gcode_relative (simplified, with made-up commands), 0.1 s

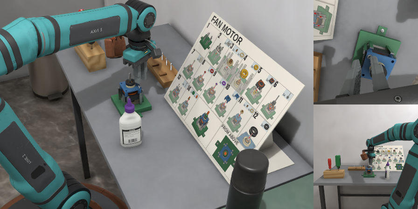R 423 52 119, 0 0 -100, -97 -22 0, 18. Camera -248 -828 889, 50 60 -62, 77 -64 0

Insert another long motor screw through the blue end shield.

G91 G1 X19.3 Y7.1 Z2.8 A0.0 B0.0 C-2.9 S27.9
